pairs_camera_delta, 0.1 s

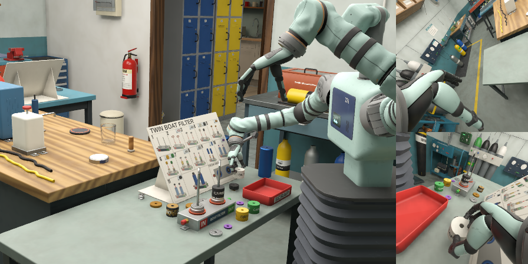R 169 163 1971, 30 95 -1, -61 18 -77, 24, tips 13 14 91, 14 64 91, 5 37 58. L 145 -79 1087, -4 97 26, 100 2 9, 81, tips 13 10 103, 18 -89 104, 3 -90 105. Base. Camera 722, 4 -97 -26

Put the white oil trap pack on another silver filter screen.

R: position x=-26 y=-30 z=-34 rotation rx=+0.1 ry=-1.4 rz=-0.5 grip=-15 thumb thumb_x=+1 thumb_y=+14 thumb_z=-4 index index_x=+2 index_y=-14 index_z=-5 middle middle_x=+0 middle_y=+0 middle_z=-3 | L: position x=-1 y=+1 z=+0 rotation rx=+0.1 ry=+0.0 rz=+0.0 | base forward=+0 left=+0 turn_left=+0.0
